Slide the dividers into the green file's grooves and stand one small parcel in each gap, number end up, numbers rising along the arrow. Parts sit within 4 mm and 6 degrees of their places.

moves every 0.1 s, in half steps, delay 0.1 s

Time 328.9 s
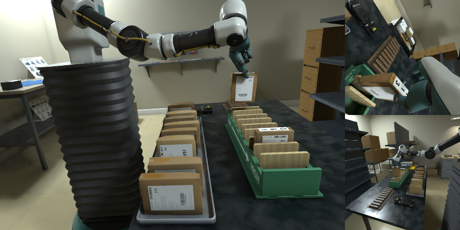C518 R558528446539592501504498600010t514529625i515563626m507544566r490542558l478541553e467495435

R498504504500504502500
R498512504498508502500
R500516504
R504516502500504500500
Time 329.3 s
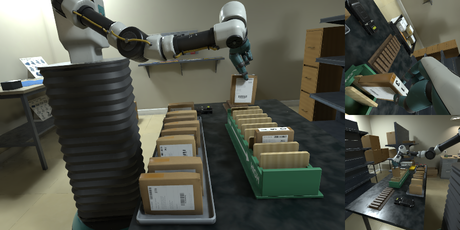C518 R558530446538593499507498600010t514529625i515563626m507544566r490542558l478541553e466495435

R506522502
R508528502500502500500
R506518502
hold
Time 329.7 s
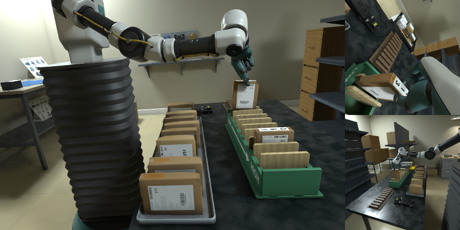C518 R560536446538593499508498600010t514529625i515563626m507544566r490542558l478541553e467496436

R498496502t502508498
hold
hold
R500508500
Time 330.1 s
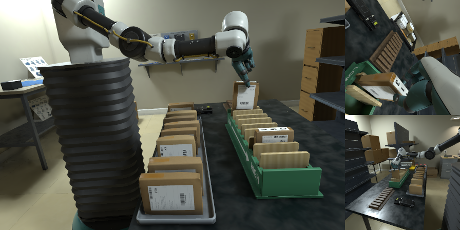C518 R560536446538593498509498600010t515529625i515563626m507544566r490542558l478541553e468495436

R504520498500498500500
R508526500
R508524500
R504530502498500498500
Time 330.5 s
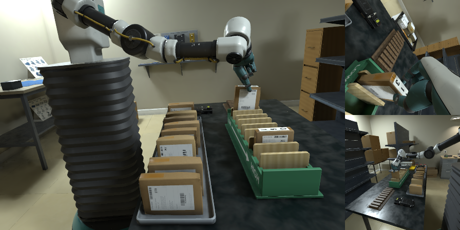C518 R562541446538593499508498600010t516529625i515563626m507544566r490542558l478541553e469494437

R500536502498500496500
R492544504498500492500
R484546504498500488500
R482540501498500488500
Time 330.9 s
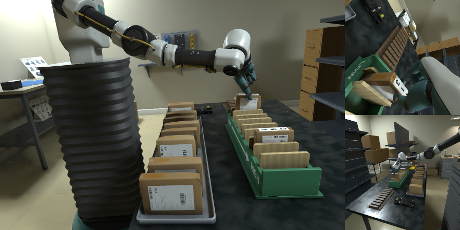C518 R562550446541591498507499600010t516529625i515563626m507544566r490542558l478541553e469494439

R488524502t500506499i501495499
R494510502500500496500t500502500i500498500
R496504504t500499500i500501500
Rt500497500i500503500
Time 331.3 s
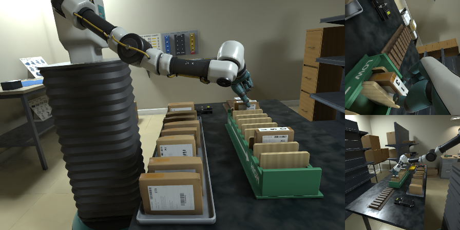C518 R560555446545589498507498600011t515528625i515564626m507544566r490542558l478541553e465500438

R498496502t500495500i500504500
R498480502
R494462504t500496500i500505500m500500502r500500502l500500502
R478454509500500496500t500491500i500511500m500499505r500498503
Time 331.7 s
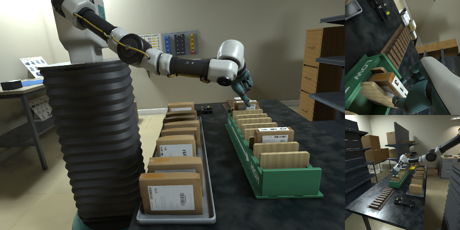C518 R560553446545589498507498600017t515524625i515568626m507544566r490542559l478541553e465500438

R460452517498500494500r500497504l501497503
R439460526498500490500i500506499m499500505r500498504l501498503
R425468532498500486500m499500504r500500502l500499504
R415476536498500484500r500500502
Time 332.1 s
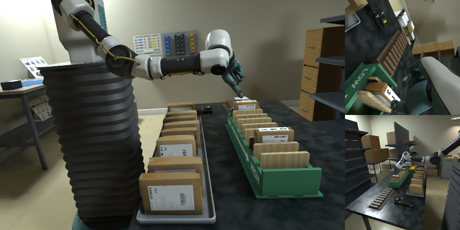C518 R551545449550587497508499600030t515516625i515577625m506543572r490539563l479539557e455508435

R405478541499500480500r500500502l500500502
R395482547499498476500r500500502
R389484551497498472500
R387486551497498470500r500501501
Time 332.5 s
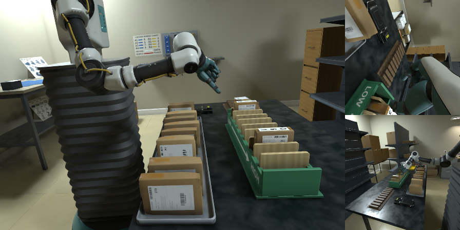C518 R532541457562578496507499600030t515515625i515577625m506543574r490539565l479539559e432518427

R387490551497498472500
R387494551499498472500
R389500551499498474500
R389506551499498476500
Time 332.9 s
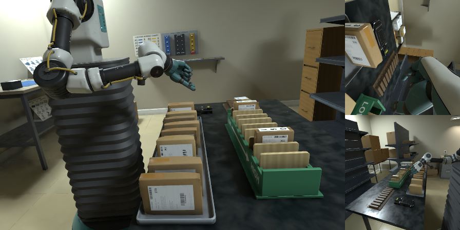C518 R509539467577564495507500600030t515515625i515577625m506543574r491540566l479539559e405515417

R397514547499500482500
R411522541498500486500
R439528528
R466528517
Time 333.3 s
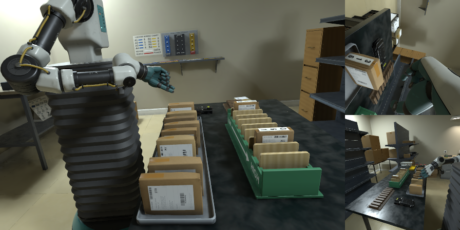C518 R489542475584554494507500600030t515515625i515577625m506543574r491540566l479539559e384510415

R488516510
R498506504500500500500
hold
R502498502
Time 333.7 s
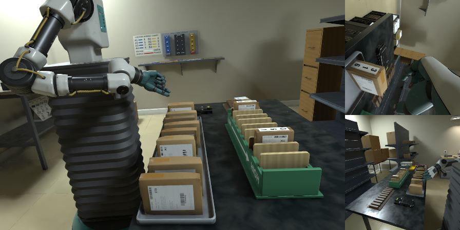C518 R486545476585553494507500600030t515515625i515577625m506543574r491540566l479539559e377511420

hold
B497502500
B488508500
B479514499
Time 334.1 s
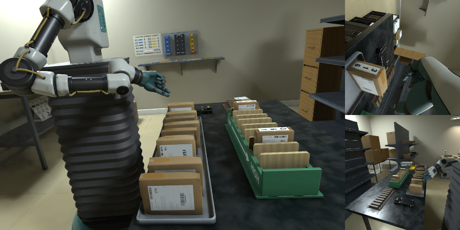C518 R486546476584553494507500600030t515515625i515577625m506543574r491540566l479539559e377511420

B477516499
B485511500
hold
hold
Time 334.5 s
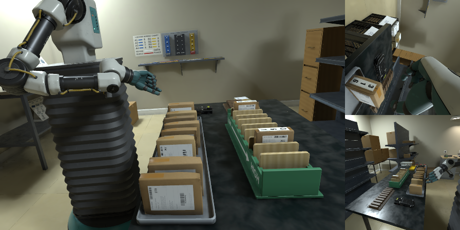C518 R475544483585552494507500600030t515515625i515577625m506543574r491540566l479539559e368511426

hold
hold
hold
hold
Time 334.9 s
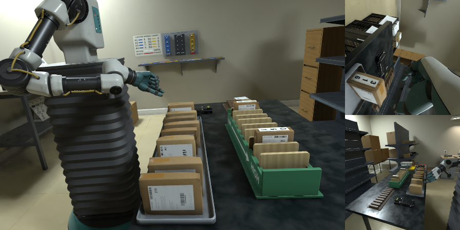C518 R479546481584553494507500600030t515515625i515577625m506543574r491540566l479539559e369511425

hold
hold
hold
R502502502
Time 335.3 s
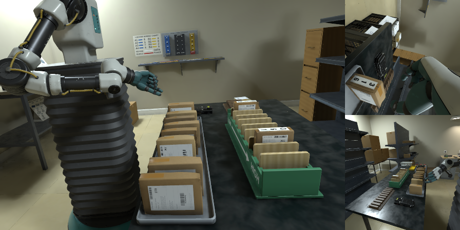C518 R477545482585553494507500600030t515515625i515577625m506543574r491540566l479539559e369511425

R498510506
R496532508
R496552506
R498564504
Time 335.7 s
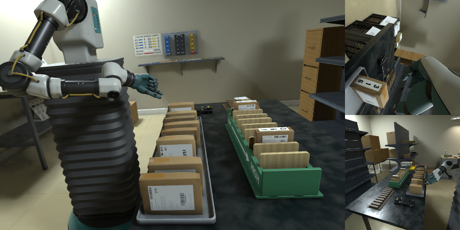C518 R477550482585553494507500600030t515515625i515577625m506543574r491540566l479539559e366514430

R500566502
R502554502
R502536502
R502516502
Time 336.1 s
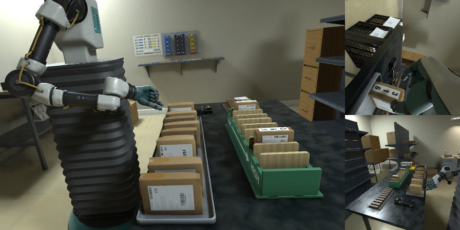C518 R477562483585553494507500600030t515515625i515577625m506543574r491540566l479539559e362520443

hold
hold
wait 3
R506500502
hold
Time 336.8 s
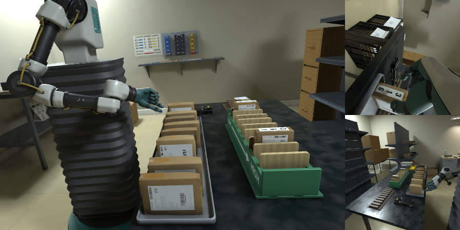C518 R477564483585553494507500600030t515515625i515577625m506543574r491540566l479539559e362521445

hold
hold
R514506498
R526514497500502500500
